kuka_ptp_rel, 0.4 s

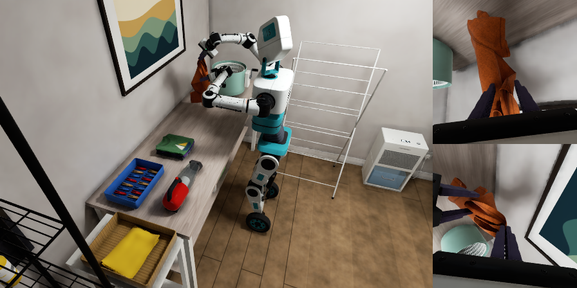R joints 130 10 -99 73 80 -104 -27, 586 -132 453, 60 -42 -68, 75 -1 66, 3. L joints 92 10 -80 104 36 -78 72, 557 -118 309, 80 -37 -47, 42 91 0, 50. Torso joints 400. Base. Camera -153 1513 1111, 28 -73 -62, -94 -35 0

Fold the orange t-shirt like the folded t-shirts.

R: PTP_REL {A1 -0.03, A2 -0.01, A3 -0.01, A4 -0.05, A5 -0.01, A6 0.03, A7 -0.03}
R: GRIP(1.2)
L: PTP_REL {A1 -0.05, A2 0.01, A3 -0.03, A4 -0.16, A5 -0.02, A6 0.15, A7 -0.09}
L: GRIP(9.9)
